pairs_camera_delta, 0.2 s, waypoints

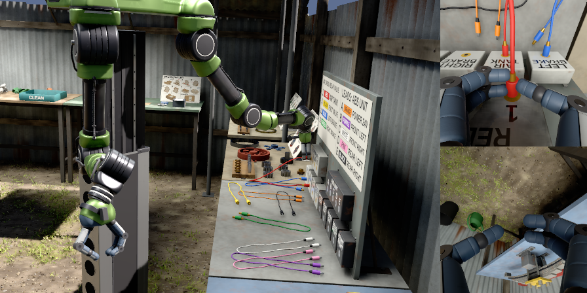R -294 283 1184, 13 99 4, 76 -13 64, 24, tips 0 -21 130, 12 20 130, -12 20 130. L 415 62 2253, 10 97 22, 13 -23 96, 6, tips 0 11 127, 12 -12 130, -12 -13 131. Base. Camera 766, 5 -97 -24

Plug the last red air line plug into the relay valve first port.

R: position x=+1 y=+0 z=+0 rotation rx=+0.0 ry=+0.0 rz=+0.1 grip=+1 thumb thumb_x=+0 thumb_y=-1 thumb_z=+0 index index_x=+0 index_y=+0 index_z=+0 middle middle_x=+0 middle_y=+0 middle_z=+0 | L: position x=+9 y=+1 z=-1 rotation rx=+0.1 ry=+0.0 rz=-0.4 grip=-6 thumb thumb_x=+0 thumb_y=-16 thumb_z=-11 index index_x=+0 index_y=+14 index_z=-8 middle middle_x=+0 middle_y=+16 middle_z=-9 | base forward=+0 left=+0 turn_left=+0.0
